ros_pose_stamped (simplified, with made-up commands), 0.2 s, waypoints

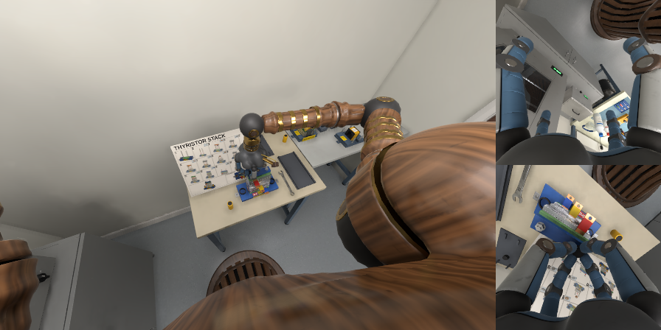R 485 -198 195, 0 0 -100, 19 98 -1, 15, tips 0 -18 178, 18 0 178, 0 17 178, -17 -1 178. L 127 526 514, 0 0 -100, 0 -100 0, 195, tips 0 110 179, 110 0 179, 0 -110 179, -110 0 179. Base. Head -22 55. Camera 102 -27 850, 53 -22 -82, -38 -93 0
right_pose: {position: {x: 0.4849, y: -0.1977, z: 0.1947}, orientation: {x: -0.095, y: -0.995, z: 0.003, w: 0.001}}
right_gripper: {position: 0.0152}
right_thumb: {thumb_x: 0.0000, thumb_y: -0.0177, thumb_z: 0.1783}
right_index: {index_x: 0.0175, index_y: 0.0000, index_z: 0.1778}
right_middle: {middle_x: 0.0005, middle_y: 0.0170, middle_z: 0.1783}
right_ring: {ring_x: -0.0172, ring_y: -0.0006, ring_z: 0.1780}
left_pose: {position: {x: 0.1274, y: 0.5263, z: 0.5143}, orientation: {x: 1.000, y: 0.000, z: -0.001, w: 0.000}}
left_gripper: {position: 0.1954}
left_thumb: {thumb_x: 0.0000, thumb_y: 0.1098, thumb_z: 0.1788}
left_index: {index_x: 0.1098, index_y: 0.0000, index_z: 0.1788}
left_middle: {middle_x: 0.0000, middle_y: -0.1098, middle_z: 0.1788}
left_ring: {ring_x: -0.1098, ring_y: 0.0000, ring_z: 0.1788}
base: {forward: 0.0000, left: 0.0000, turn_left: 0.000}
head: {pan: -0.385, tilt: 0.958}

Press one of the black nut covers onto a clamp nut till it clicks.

right_pose: {position: {x: 0.4848, y: -0.1972, z: 0.1873}, orientation: {x: -0.096, y: -0.995, z: 0.002, w: 0.002}}
right_gripper: {position: 0.0007}
right_thumb: {thumb_x: 0.0000, thumb_y: 0.0015, thumb_z: 0.1668}
right_index: {index_x: -0.0085, index_y: 0.0009, index_z: 0.1609}
right_middle: {middle_x: 0.0004, middle_y: -0.0112, middle_z: 0.1601}
right_ring: {ring_x: 0.0097, ring_y: -0.0020, ring_z: 0.1602}
left_pose: {position: {x: 0.1275, y: 0.5263, z: 0.5141}, orientation: {x: 1.000, y: 0.000, z: 0.000, w: 0.000}}
head: {pan: -0.383, tilt: 0.959}
